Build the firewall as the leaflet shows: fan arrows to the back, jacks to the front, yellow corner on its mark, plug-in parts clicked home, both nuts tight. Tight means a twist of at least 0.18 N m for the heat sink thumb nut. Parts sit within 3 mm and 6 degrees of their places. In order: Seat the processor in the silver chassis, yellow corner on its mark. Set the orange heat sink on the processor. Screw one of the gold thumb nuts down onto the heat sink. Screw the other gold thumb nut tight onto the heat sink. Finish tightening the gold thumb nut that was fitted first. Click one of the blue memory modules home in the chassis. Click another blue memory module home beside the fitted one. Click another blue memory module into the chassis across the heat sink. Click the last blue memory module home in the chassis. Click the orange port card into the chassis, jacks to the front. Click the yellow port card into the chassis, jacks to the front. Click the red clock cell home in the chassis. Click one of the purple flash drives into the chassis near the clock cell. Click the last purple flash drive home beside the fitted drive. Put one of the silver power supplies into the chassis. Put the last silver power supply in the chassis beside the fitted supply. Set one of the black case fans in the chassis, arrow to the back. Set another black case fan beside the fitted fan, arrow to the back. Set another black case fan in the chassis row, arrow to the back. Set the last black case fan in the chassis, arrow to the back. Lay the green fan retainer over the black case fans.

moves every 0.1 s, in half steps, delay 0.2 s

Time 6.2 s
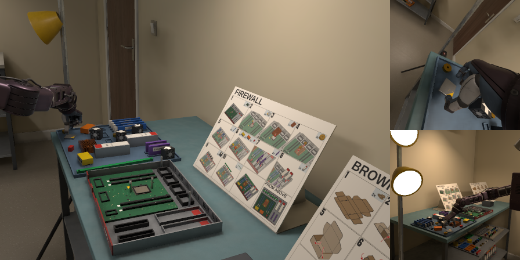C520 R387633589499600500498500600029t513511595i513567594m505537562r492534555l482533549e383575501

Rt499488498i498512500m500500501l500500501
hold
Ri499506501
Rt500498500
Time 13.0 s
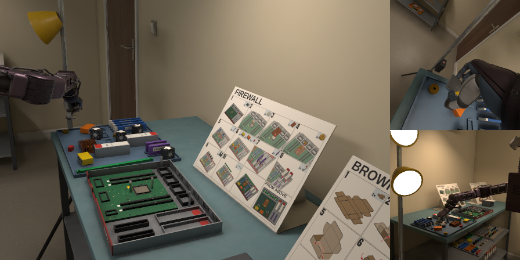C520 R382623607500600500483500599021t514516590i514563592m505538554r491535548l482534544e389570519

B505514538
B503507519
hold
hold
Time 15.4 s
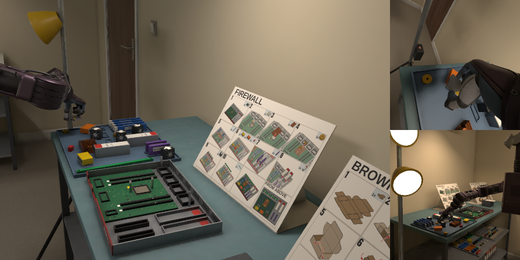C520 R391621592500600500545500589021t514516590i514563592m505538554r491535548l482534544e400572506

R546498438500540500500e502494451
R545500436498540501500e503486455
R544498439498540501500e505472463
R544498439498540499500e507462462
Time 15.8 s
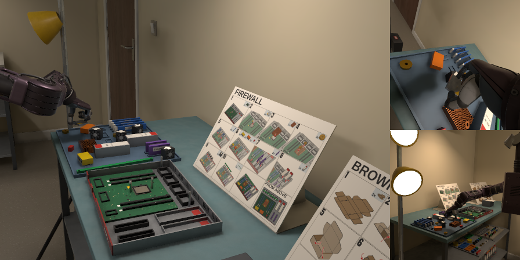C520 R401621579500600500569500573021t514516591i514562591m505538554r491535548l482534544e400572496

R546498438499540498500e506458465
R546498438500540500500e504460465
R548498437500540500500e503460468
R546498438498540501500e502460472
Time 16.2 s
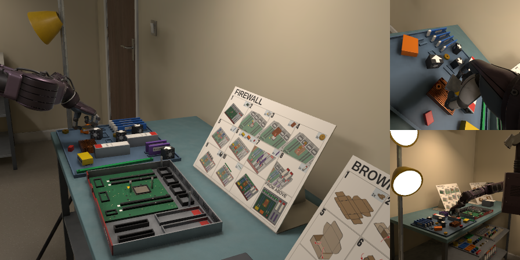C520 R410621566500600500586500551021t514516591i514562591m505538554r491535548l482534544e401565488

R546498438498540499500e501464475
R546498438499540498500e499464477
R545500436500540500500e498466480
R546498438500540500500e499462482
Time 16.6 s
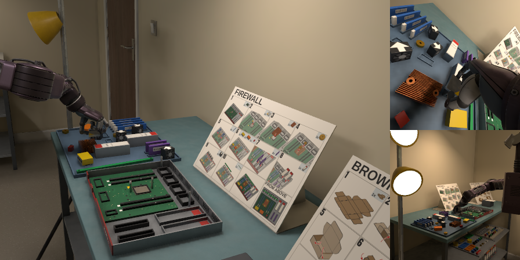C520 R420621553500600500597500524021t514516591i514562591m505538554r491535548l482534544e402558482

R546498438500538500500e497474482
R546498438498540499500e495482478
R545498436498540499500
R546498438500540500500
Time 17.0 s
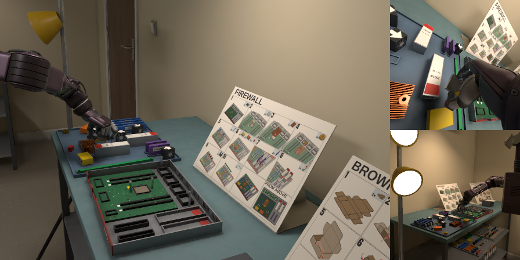C520 R430621540500600500600500497021t514516591i514562591m505538554r491535548l482534544e401551478

R546498438500540500500e495492485
R546498438500540500500e497492490
R546498438498540499500e498494492
R546500438498540499500e498498494
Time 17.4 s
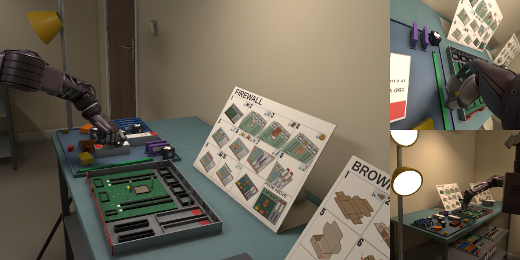C520 R440621527499600500595501469021t514516591i514562591m505538554r491535548l482534544e400550474

R545498436499540498500e502490499
R546498438499540498500e501490502
R546498438499540498500e502498506
R546500438500540500500
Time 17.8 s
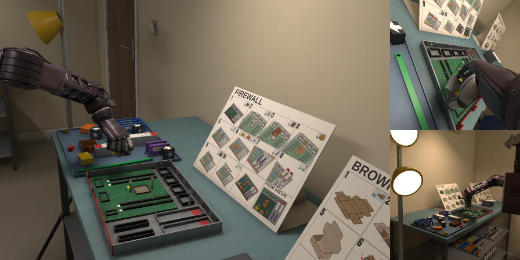C520 R449621514500600500582500443021t514516591i514562591m505538554r491535548l482534544e400548473

R544502439500538500500
R544504439500538500500
R545510440498538499500
R537518449498536499500
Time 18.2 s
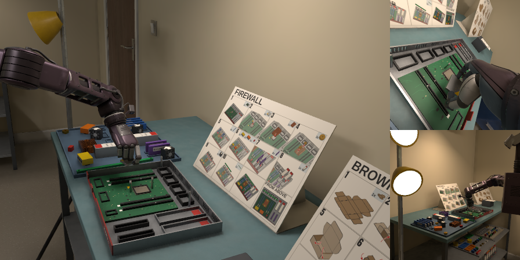C520 R459621501499600501563501423021t514516591i514562591m505538554r491535548l482534544e400549474

R528526462499530498500
R514534479499518498500
R504538493499508498500t501505499i500497500
R498530501
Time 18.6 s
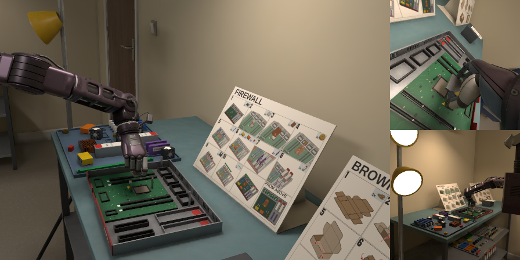C520 R467625490499600500542501409021t514516591i514562591m505538554r491535548l482534544e402554481

R498514501
hold
hold
R496498501
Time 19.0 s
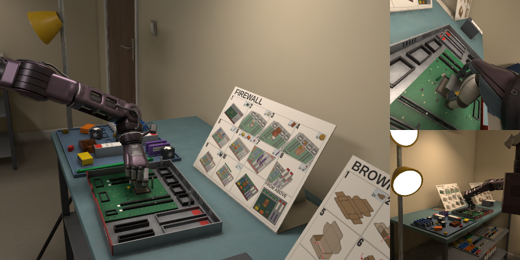C520 R468632489500600500539500408021t514517591i513563592m505538554r491535548l482534544e402559484

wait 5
R499500502498500499500
R501502504495500497500
R502504506493500498500
R500508506
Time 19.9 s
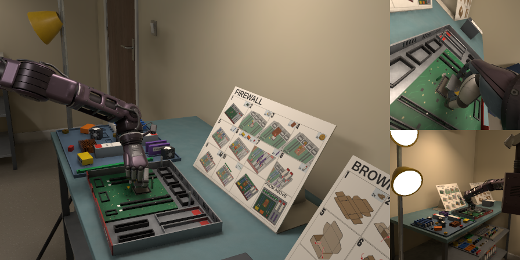C520 R468632489500600500539500408021t514517591i513563592m505538554r491535548l482534544e402559485

R499510502
R498510501
R498510499
R496510501
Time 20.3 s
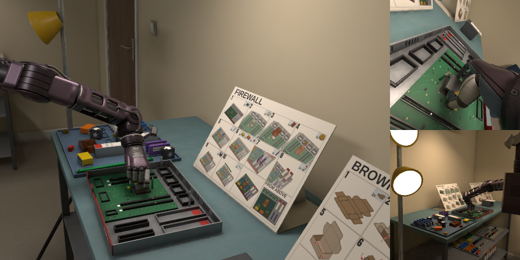C520 R469634490501600497539496408021t514517591i513563592m505538554r491535548l482534544e402561488

R496510501
R498506501499500498500
R498498501500500500500
Rt500504499i501495498
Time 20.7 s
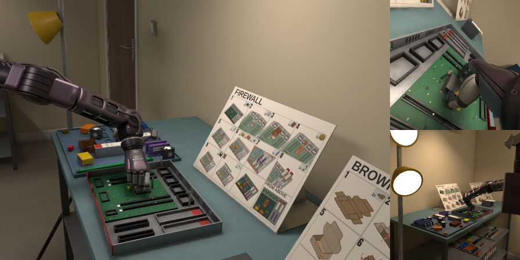C520 R469636490501600496539496408021t514517591i513563592m505538554r491535548l482534544e402562489

R498498501
hold
hold
hold
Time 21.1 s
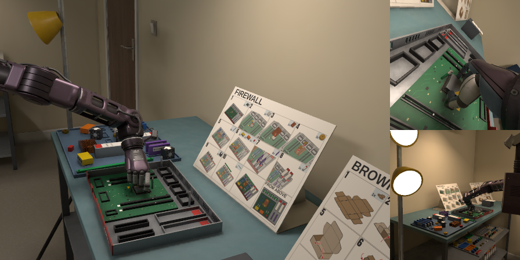C520 R469636490501600496539496408021t514517591i514562591m505538554r491535548l482534544e402562489

R498496501501500498500
hold
hold
hold
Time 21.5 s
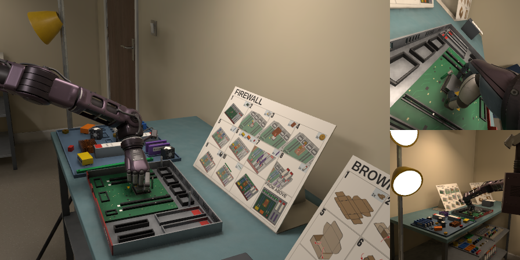C520 R469635490502600497539497408021t514516591i514562591m505538554r491535548l482534544e402562488

hold
R496496501
R496494501
R498494499
R498494499502502499500
R498498501502504499500
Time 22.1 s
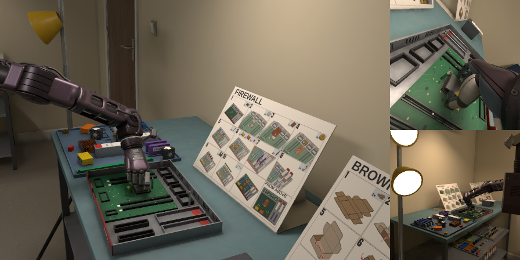C520 R469635490502600497539497408021t514516591i514562591m505538554r491535548l482534544e402562488

R496504501
R496508501
hold
hold
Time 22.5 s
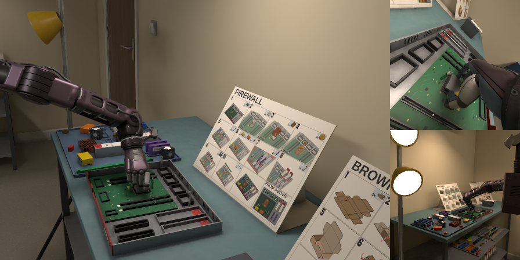C520 R469636490502600498537497407021t514516591i514562591m505538554r491535548l482534544e402562488

R498496501
R498492501
R498492501
hold
hold
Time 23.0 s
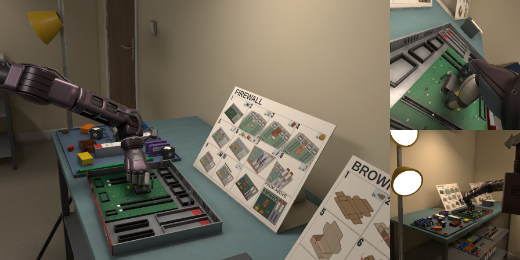C520 R469635490502600498537497407021t514516591i514562591m505538554r491535548l482534544e402562488

hold
R499496502
R501494504502498499500
R501498504
R501504502
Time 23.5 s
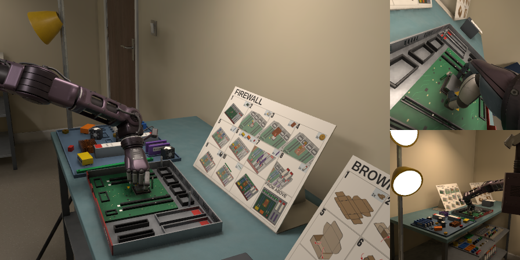C520 R469635490502600498537497407021t514516591i514562591m505538554r491535548l482534544e402562488

R498508501
R498504501499500498500
hold
hold
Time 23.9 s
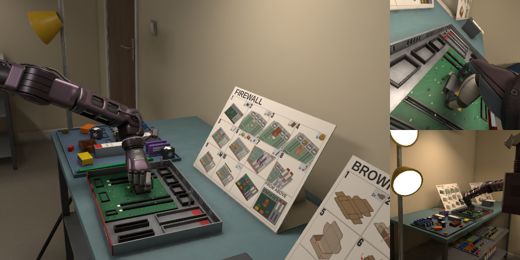C520 R470635490502600499538498408021t514516591i514562591m505538554r491535548l482534544e402562489

hold
R496500499496500507500
R494500500493498517500
R494502502493498517500
R494504502
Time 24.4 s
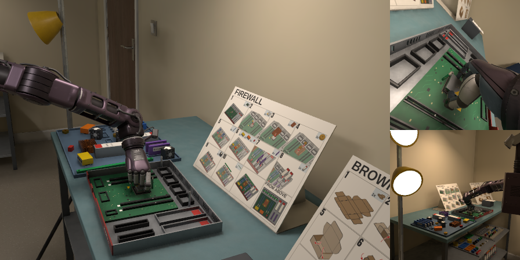C520 R469636490501600498538498408021t514516591i514562591m505538554r491535548l482534544e402563490

R496504499
hold
Rt499503499
hold
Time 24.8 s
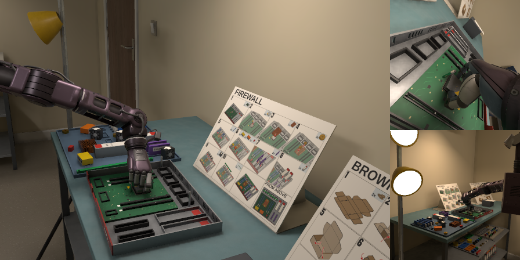C520 R469636490493600495539498408021t514516590i514562591m505538554r491535548l482534544e402565495

hold
Rt499502500i500498500
R498500501t500501500i500499500
Rt500498500i500502500
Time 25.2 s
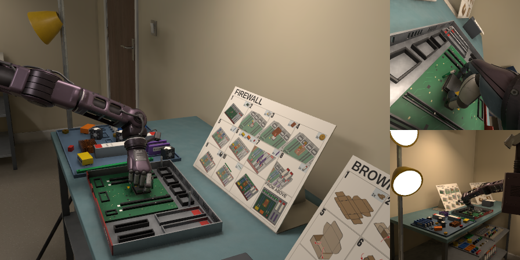C520 R469636490493600495539498408021t514516590i514562591m505538554r491535548l482534544e402566495

R496496501t500496500i500504500
R496480501t499492501i499507501m500500501r500500501l500500501
R498460501t499492501i499507501m500499504r500500503l500499503
R498440501t499495501i499504501m500499506
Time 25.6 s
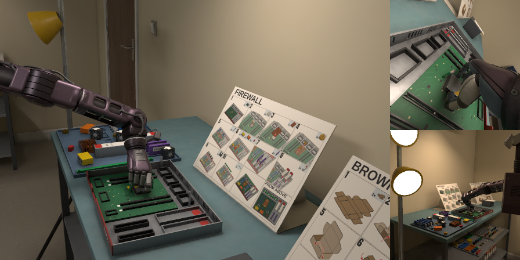C520 R468636490493600494539498408025t514514590i514565591m505538554r491535548l482534544e402565495

R496434501m500499506r500500503l500500503e504452474
R496438499t500501500m500500505r500500503l500500502e504452480
R498452499t500501500r500500502e503466489
R498472501r500500502l501500501e500484494
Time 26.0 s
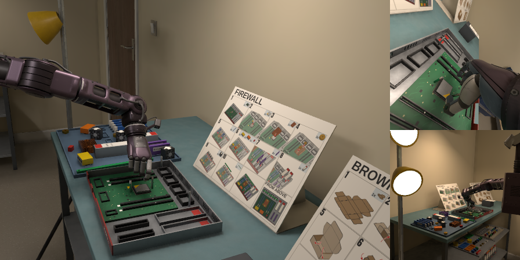C520 R469625490493600495539498408033t513508591i513570592m505537560r491535552l481534547e403558489

Rl501500501e500492500
hold
Rr500499501
Rl500500501
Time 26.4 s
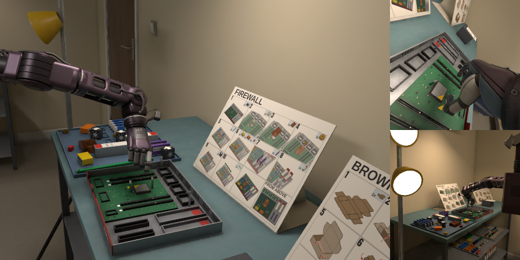C520 R469620490493600495539498408033t513508591i513570592m505537562r491535554l482533549e403553488

Rt500499501i500501501m500500501
Rt501497506i501505507m499500510
Rt501491511i503512511m499510528
Rt501485511i506516510m499535540
Rt500485506i506510506m501547532l501499500
Rm501540515r500500501
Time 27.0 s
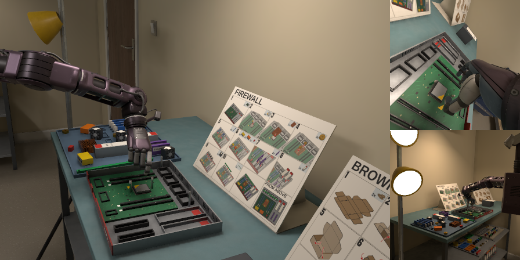C520 R469620490493600495539498408039t514505597i513577599m504537573r491534555l482533550e403553488

Rt499495499i502502500m501526502
Rt499498500
hold
hold
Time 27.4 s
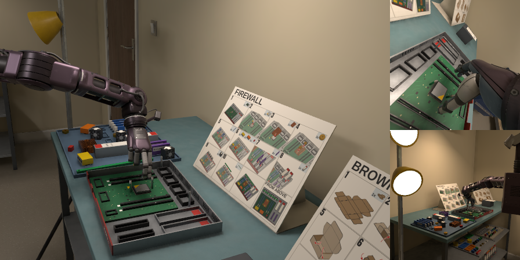C520 R469620490493600495539498408081t513490603i519588605m505584605r491534556l482533550e403553488

hold
R495488504500498500500
R488480510500494500500t500509501i500495501m500494500
R476482524502484499500i500490501
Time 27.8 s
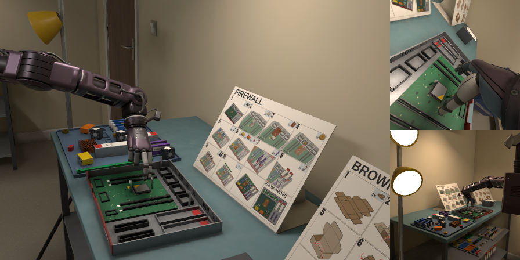C520 R469620490493600495539498408081t513489603i519589604m505590605r491534556l482532550e403553488

R462492541502474499500t500508501i500494501m500494501
R452496554502466499500i501495500m500494500
R446498563501462498500t500505500i500499500m500496500r500500499
R443498567501460498500t500501500i500498500m500497500e494478481
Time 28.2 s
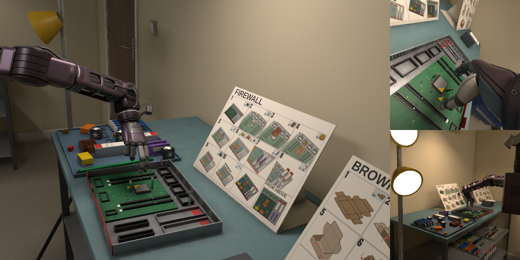C520 R464617496494600494551498414072t513498604i519581605m505584605r491534556l482532550e402549483

R443498567502460499500t500504500i500498500m500498500e497482489
R443498567502460501500t500498500i500499500m500499500e498488494
R445500565502460501500e499494496
R445498565504460499500i500501500e500494500
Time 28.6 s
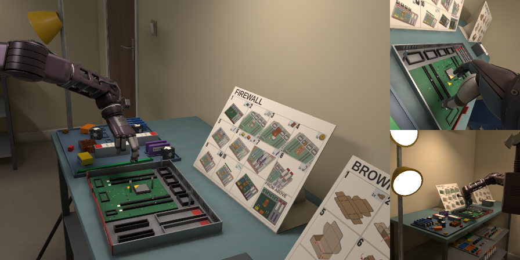C520 R453617510497600494573498432065t513501605i520579605m505580605r491534555l482532550e401545478

R445498567504460499500e501496502
R443498567502458501500e502498506
R443500567502458501500e503496511
R443500567502460501500e503492518
